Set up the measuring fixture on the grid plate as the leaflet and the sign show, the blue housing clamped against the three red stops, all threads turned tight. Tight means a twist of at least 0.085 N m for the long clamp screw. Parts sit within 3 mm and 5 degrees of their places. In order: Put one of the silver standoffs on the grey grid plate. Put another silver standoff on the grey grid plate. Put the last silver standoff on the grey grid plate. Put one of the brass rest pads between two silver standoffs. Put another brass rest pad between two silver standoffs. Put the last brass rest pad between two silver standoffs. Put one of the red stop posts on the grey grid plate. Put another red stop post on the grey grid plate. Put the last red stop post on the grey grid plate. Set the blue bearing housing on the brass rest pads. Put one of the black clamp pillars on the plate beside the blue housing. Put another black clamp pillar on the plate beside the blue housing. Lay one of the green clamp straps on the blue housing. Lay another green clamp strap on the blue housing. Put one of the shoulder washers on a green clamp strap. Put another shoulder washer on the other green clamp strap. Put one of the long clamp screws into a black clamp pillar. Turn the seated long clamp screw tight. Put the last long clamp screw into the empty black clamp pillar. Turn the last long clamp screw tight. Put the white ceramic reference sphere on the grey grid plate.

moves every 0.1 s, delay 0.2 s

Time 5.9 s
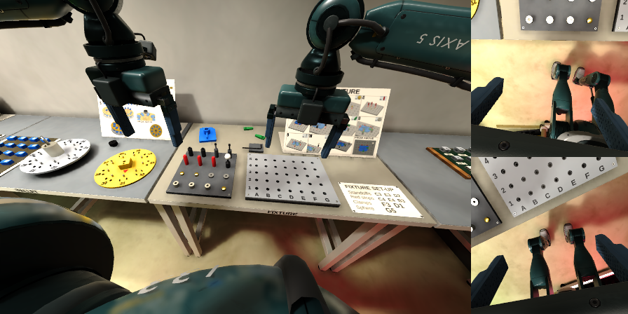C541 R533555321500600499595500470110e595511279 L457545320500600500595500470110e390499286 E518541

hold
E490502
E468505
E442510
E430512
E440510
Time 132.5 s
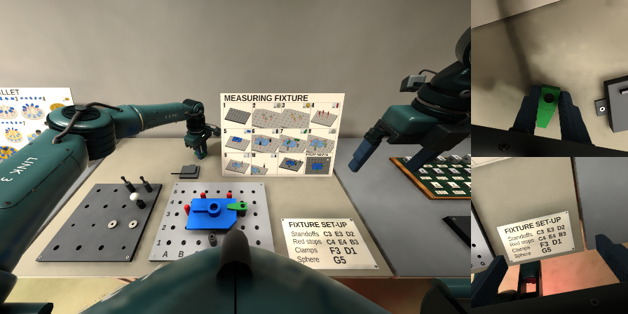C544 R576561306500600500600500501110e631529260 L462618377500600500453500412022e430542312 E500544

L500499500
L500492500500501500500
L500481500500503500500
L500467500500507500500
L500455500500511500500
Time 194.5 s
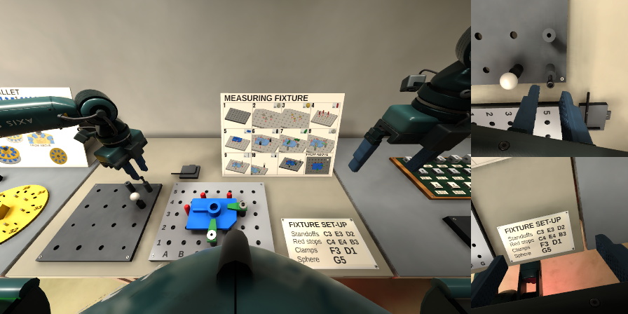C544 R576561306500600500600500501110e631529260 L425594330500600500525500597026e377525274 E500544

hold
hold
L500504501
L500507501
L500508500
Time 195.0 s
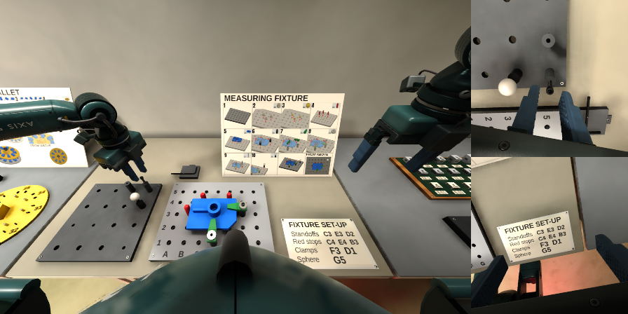C544 R576561306500600500600500501110e631529260 L424595330500600500526500597026e376526274 E500544

L501507500500500500474
L501505500
hold
hold
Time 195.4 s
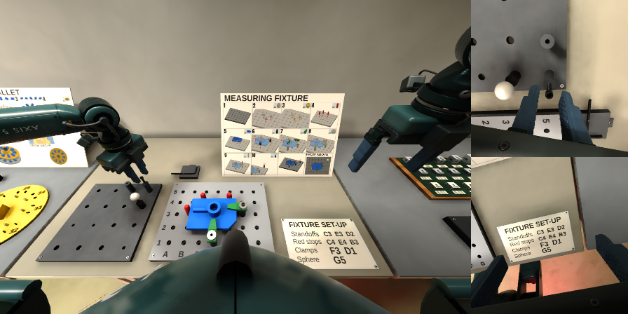C544 R576561306500600500600500501110e631529260 L424598330500600500526500597021e376527274 E500544

hold
hold
L500498500
L500492500
L500484500
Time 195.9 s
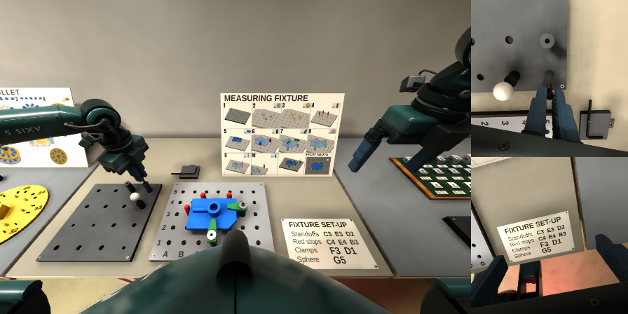C544 R576561306500600500600500501110e631529260 L424598330500600500526500597009e376527274 E500544

L500480500
L500478500500499500500
L500477500500496500500
L502476498500491500500
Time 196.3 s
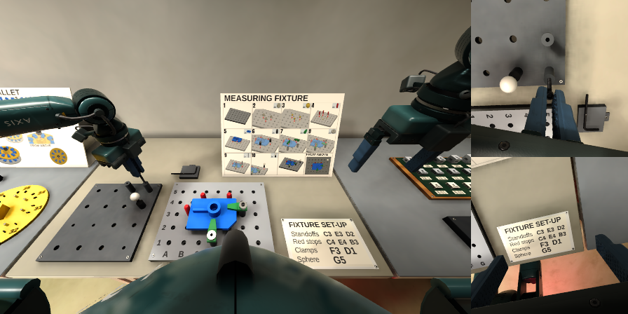C544 R576561306500600500600500501110e631529260 L424592330500600500525500597009e376526274 E500544

L510474492500480500500e503487499
L520473486499470500500
L528477480499465500500
L532484477500463500500
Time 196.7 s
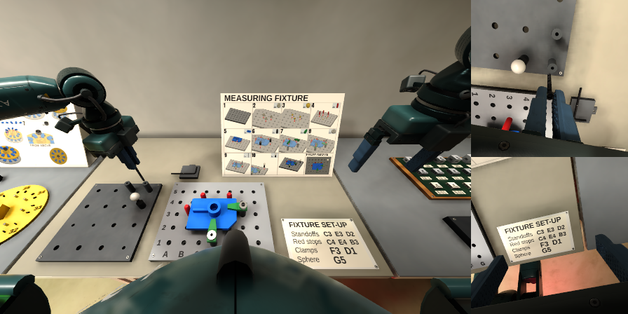C544 R576561306500600500600500501110e631529260 L427581328500600500504500600009e376522272 E500544

L534490475500462500500
L535494475499462500500e511484509
L536497474499462500500e514482511
L536498474500462500500e516483513
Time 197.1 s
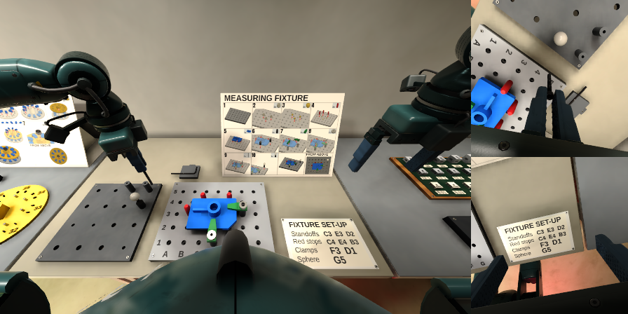C544 R576561306500600500600500501110e631529260 L443574317500600500447499585009e381515276 E500544

L535499474500462499500e518483513
L535500474500462499500e521481514
L536501474500462500500e525478515
L536501475500462500500e530478516
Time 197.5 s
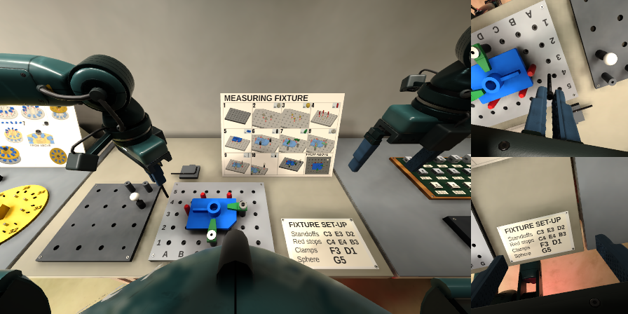C544 R576561306500600500600500501110e631529260 L458574306500600501410499544009e388507281 E500544

L536502475500462499500e533478514
L535503474499463499500e536477513
L534506475499471500500
L533508476500481500500
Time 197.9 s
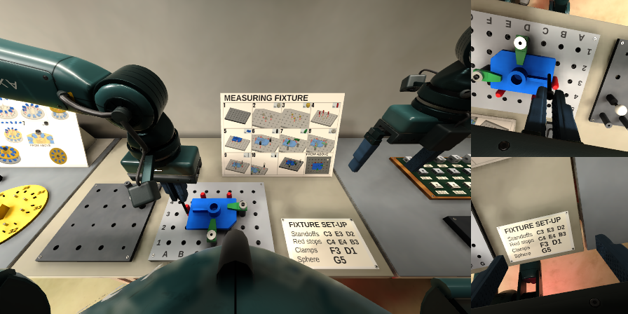C544 R576561306500600500600500501110e631529260 L472574297500600501400500498009e398499286 E500544

L526511482500490500500
L517511489500496499500
L508508495
L502503498
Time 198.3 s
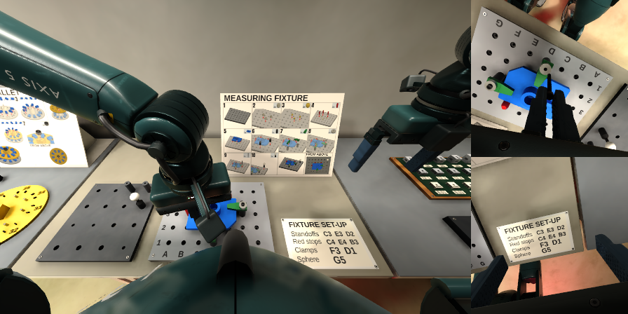C544 R576561306500600500600500501110e630529260 L484578288499600501404499474009e415492292 E500544

hold
hold
L500502502
L499504504
L499505504
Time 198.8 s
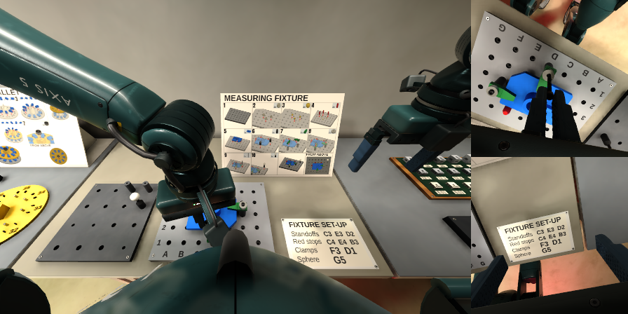C544 R576561306500600500600500501110e631529260 L485580287500600501404500473009e418493293 E500544

L500505502
L500505500
L500506500
L500504500
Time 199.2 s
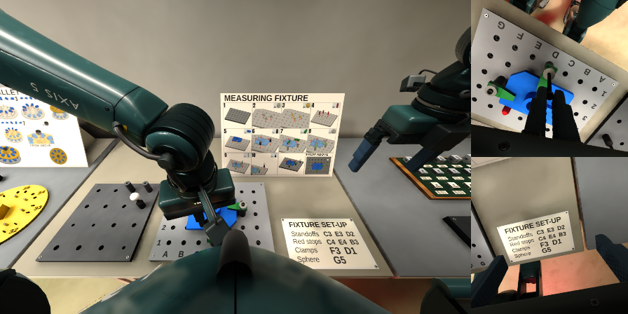C544 R576561306500600500600500501110e631529260 L485582288500600501404500473009e418494294 E500544

hold
hold
L500502500
L500505500
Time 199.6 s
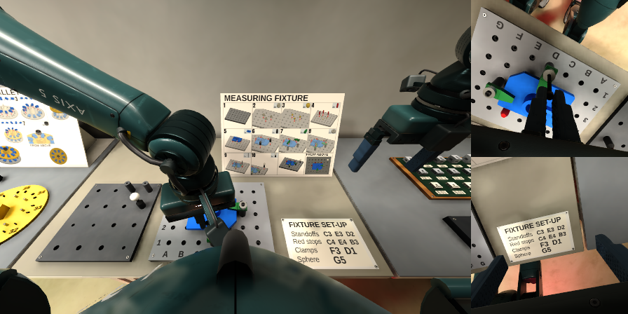C544 R576561306500600500600500501110e631529260 L485583288500600501404500473009e418494295 E500544

L500507500
L499508500
hold
hold
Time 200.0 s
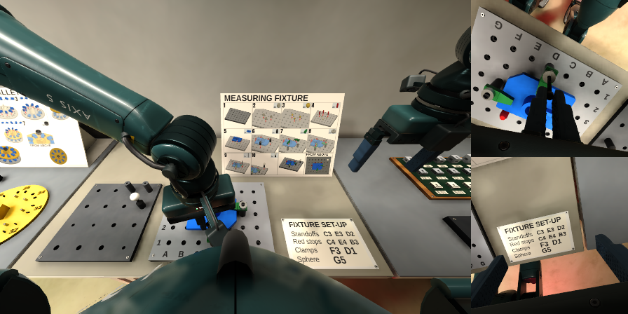C544 R576561306500600500600500501110e631529260 L485585288500600501404500473009e419495295 E500544

hold
L501508500500488500500
L501517500500477500500
L500521500500472500500
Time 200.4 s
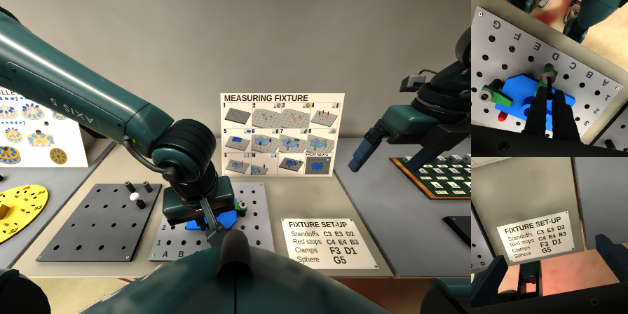C544 R576561306500600500600500501110e631529260 L485586288500600501404500472009e419495296 E500544

L500519500500471500500
L500516499500471500500e513498502
L500512500500471500500e512497501
L500508500500472500500e509497500
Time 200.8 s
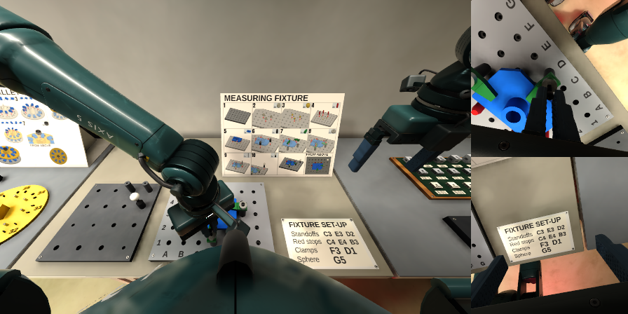C544 R576561306500600500600500501110e631529260 L485595288500600501423500436009e424496298 E500544

L500507500500474500500
L500504500500483500500
L500501500
hold
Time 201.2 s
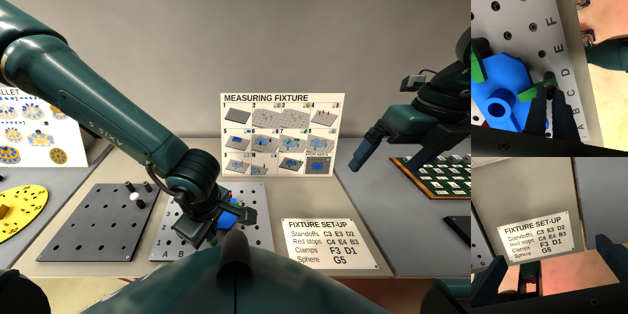C544 R576561306500600500600500501110e631529260 L485598288500600501453501412009e429495298 E500544

hold
L500501500500523500500
L500501500500547500500
L500501500500558500500
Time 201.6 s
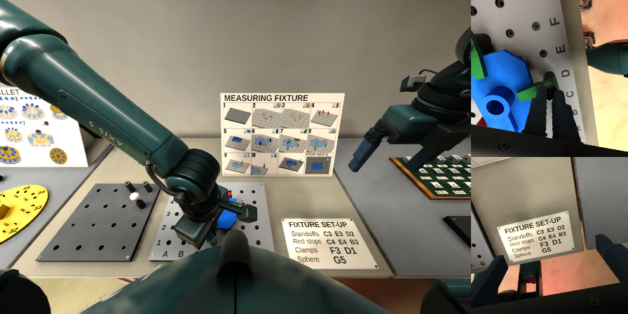C544 R576561306500600500600500501110e631529260 L485598288500600501453501412009e429494298 E500544

L500501500500558500500e494510505
L500501500500559500500
L500501500500559500500e494508504
L499501500500559500500
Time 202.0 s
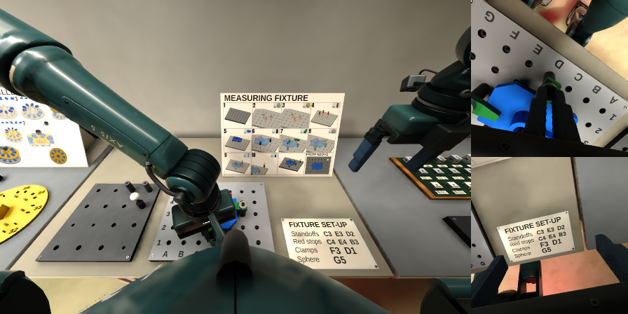C544 R576561306500600500600500501110e631529260 L485598288500600501404500473009e426499300 E500544

L499500500500559500500
L499500500500559500500e495506502
L499500500500559500500
L499500500500559500500
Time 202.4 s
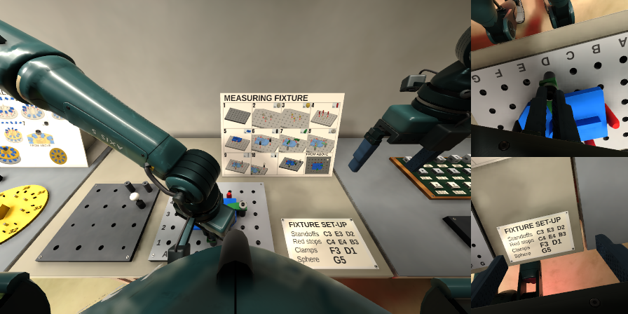C544 R576561306500600500600500501110e630529260 L485598288500600501416499554009e424502302 E500544

L499500500500559500500e496507502
L499500500500558500500
L499500501500559501500
L499500501500558501500e498505502
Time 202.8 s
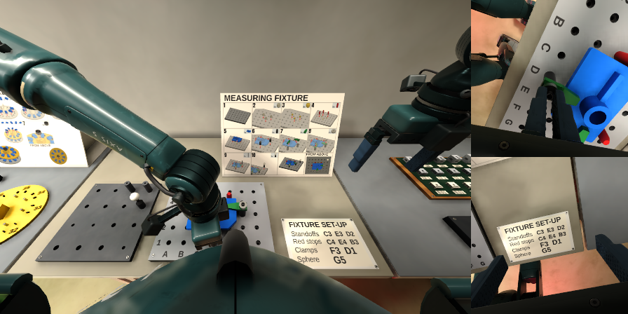C544 R576561306500600500600500501110e631529260 L485598288500600501485499599009e422505303 E500544

L499500501500558500500
L499500501500557500500
L499500501500558500500e497505501
L499500501501558500500
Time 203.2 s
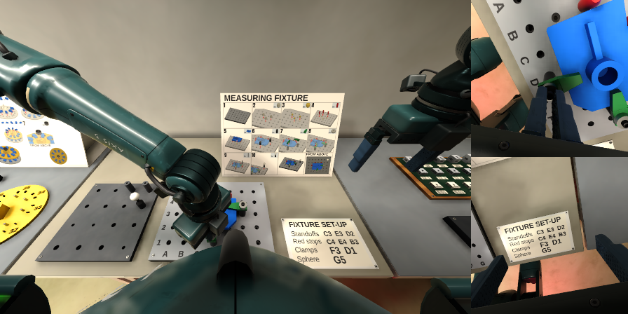C544 R576561306500600500600500501110e630529260 L485598288500600500564500577009e421508304 E500544

L499500501501558500500e498503501
L499500501500558500500
L499500501500558500500
L499500501500558500500e499502500
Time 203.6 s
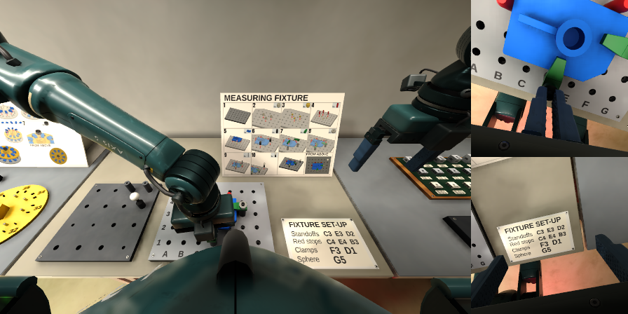C544 R576561306500600500600500501110e630529260 L485598288500600501600500503009e420510304 E500544

L500500501501558500500
L500500501501558500500
L500500501500557500500
L500500501500558500500e498503501
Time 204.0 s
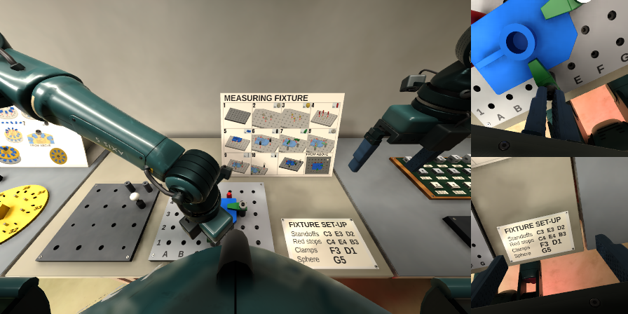C544 R576561306500600500600500501110e631529260 L485598288500600501569501427009e419512305 E500544

L500500501501554500510
L500500501501534500508
L500500500500513500500
hold
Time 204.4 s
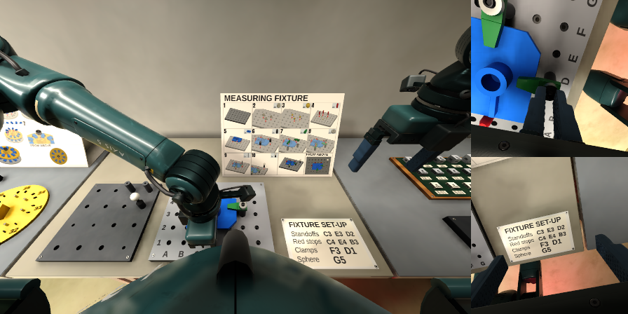C544 R576561306500600500600500501110e631529260 L485599288500600501494501400017e418514305 E500544

L500500500500496500500
L500500500500476500500
L500500500500455500500e502495499
L500500500500445500500
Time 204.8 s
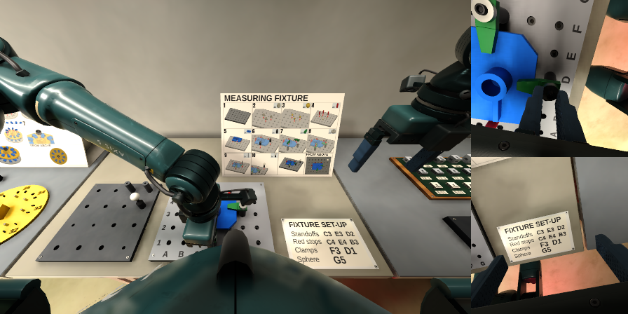C544 R576561306500600500600500501110e631529260 L485599288500600501506501400017e418514305 E500544

L500499500500443500500
L500500500500442500500e502496499
L500500500500442500500
L500500500500442500500e503493498
